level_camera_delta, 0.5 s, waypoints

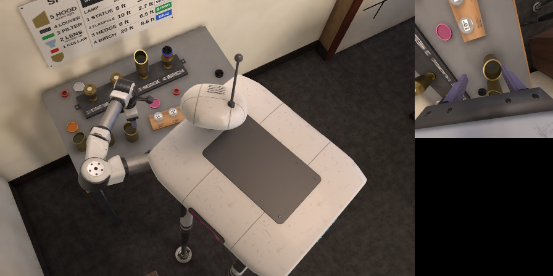R -237 1575 801, 0 100 0, 30 0 -95, 75. Base. Camera 1719, 4 91 41, 100 -5 0

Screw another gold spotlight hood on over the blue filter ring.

R490521473499458499500 B500500500
